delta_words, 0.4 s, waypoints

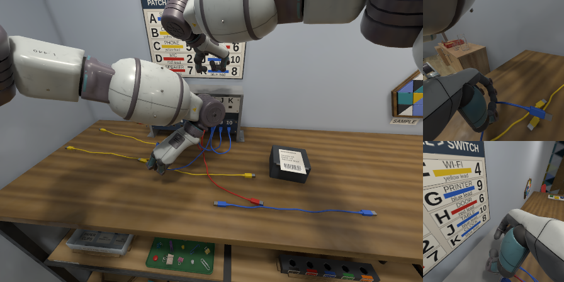R -3 151 717, -13 84 53, 97 -1 26, 15, tips 24 34 133, 26 83 135, 9 55 92. L -165 403 434, -33 92 21, 54 1 84, 0, tips 25 -48 133, 33 -62 136, 9 -56 79. Base. Head -5 34. Camera 460, 0 56 83, 100 0 0

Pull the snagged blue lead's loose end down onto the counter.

R right 0t500500500i500500499m500500501 L right 23 down 37 near 13 tipnear 5 ccw 16 tipright 6t501491495i497509494m500500500 B500500500 E500500
